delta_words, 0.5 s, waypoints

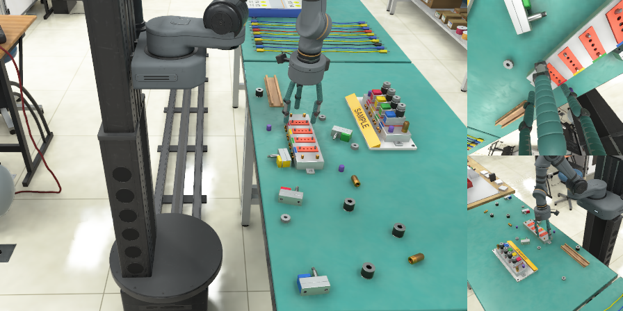R 218 714 1219, -1 99 13, 2 13 -99, 78. Base. Camera 759, 2 58 81, 100 -3 0

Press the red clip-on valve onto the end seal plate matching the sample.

R left 2 up 19 near 9 close 1 B500500500
